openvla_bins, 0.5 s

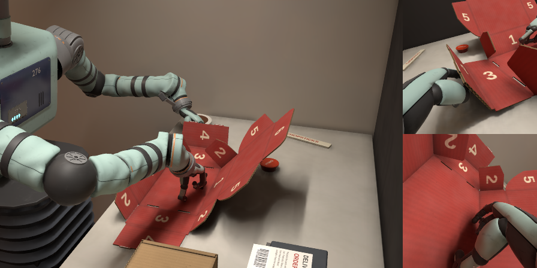R -21 156 1188, 1 90 44, 63 -35 70, 38, tips 12 5 94, 12 73 95, 5 37 62. L -33 30 1422, -17 98 -12, -96 -13 25, 0, tips 27 -66 79, 23 -92 102, 5 -34 54. Base. Camera 1467, 0 -90 -44

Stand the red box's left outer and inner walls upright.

128 128 128 128 128 128 70 128 128 128 129 128 129 128 128 128 131 111 116 133 198 129 0 128 129 128 128 128 128 128 128 128 128 128 128
